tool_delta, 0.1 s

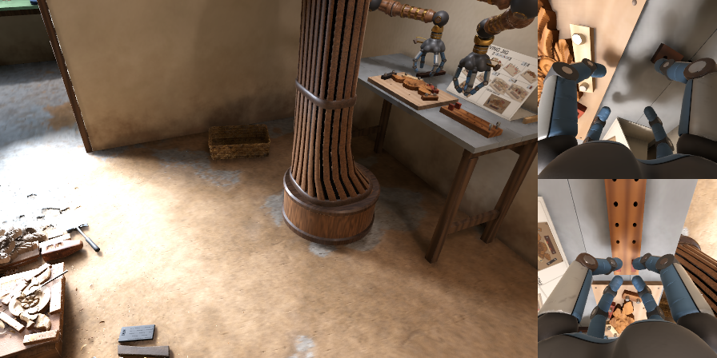R 951 666 1675, 0 100 0, -92 0 38, 33, tips 0 -26 179, 26 0 178, 0 26 179, -26 0 179. L 944 729 2150, -1 100 -1, -6 1 100, 119, tips 0 74 179, 62 0 179, 0 -65 179, -64 0 179. Base. Camera 808, 1 58 81, 100 -1 0

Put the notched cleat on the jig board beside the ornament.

R500500500500500500501t500500500i500500500m500500500r499500500 L478527505499499472481t500489500i489500500m500512500r512500500 B500500500
